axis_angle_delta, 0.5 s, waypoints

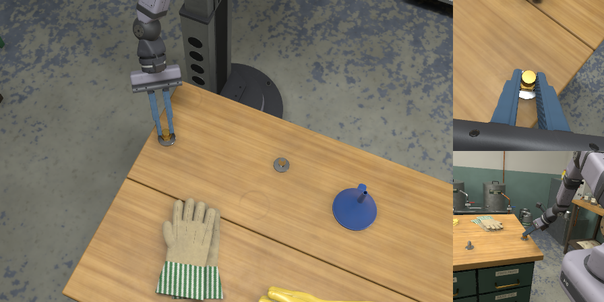R 57 -596 927, 39 -56 -73, -82 -57 1, 20. Camera 479 -1149 2248, -17 39 -91, 91 40 0

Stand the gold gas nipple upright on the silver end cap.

position: 0.0 0.0 -0.2; rotation: 0.89 -0.46 -0.02 0.5; gripper: 5.6
